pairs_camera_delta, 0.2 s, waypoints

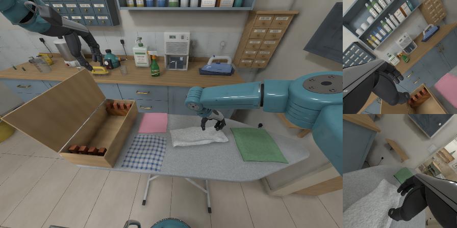R 193 68 567, 1 73 68, 99 -9 8, 49, tips 15 15 124, 21 79 125, 4 79 125. L -256 -170 374, 3 58 82, -9 81 -57, 36, tips 15 -21 124, 21 -72 126, 4 -72 125. Base. Head 6 43. Camera 1398, 0 -73 -68

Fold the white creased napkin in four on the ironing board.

R: position x=+1 y=+0 z=+0 grip=+1 thumb thumb_x=+0 thumb_y=+0 thumb_z=+0 index index_x=+0 index_y=+0 index_z=+0 middle middle_x=+0 middle_y=+0 middle_z=+0 | L: position x=+1 y=+0 z=+0 grip=+1 thumb thumb_x=+1 thumb_y=-1 thumb_z=+0 index index_x=+0 index_y=+0 index_z=+0 middle middle_x=+0 middle_y=+0 middle_z=+0 | base forward=+1 left=+38 turn_left=+0.0
